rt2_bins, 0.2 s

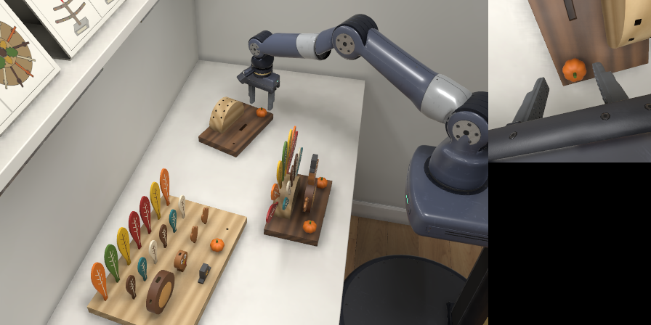R 647 -312 88, 0 -2 -100, 94 -33 1, 60. Base. Camera 374 1053 1096, 17 -71 -68, -97 -23 0

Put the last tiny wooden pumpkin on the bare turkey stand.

0 128 162 138 128 128 131 115 128 128 128
